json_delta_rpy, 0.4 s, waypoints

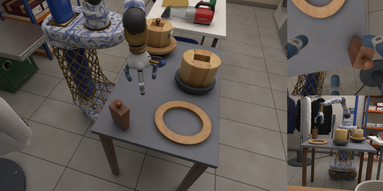R 451 -411 1010, 13 -5 -99, -67 -74 -5, 98, tips 0 -57 147, 49 28 146, -49 29 146. Base. Camera 579 -902 1540, -15 62 -77, 96 27 3

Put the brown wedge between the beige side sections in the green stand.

{"arm": {"position": {"x": -80.5, "y": -80.4, "z": 5.9}, "rotation": {"roll": 0.5, "pitch": -0.7, "yaw": -14.5}, "thumb": {"thumb_x": 0.0, "thumb_y": 0.2, "thumb_z": 0.0}, "index": {"index_x": 0.0, "index_y": 0.4, "index_z": -0.2}, "middle": {"middle_x": 0.2, "middle_y": -0.1, "middle_z": -0.3}}, "base": {"forward": -0.1, "left": 0.0, "turn_left": 0.0}}
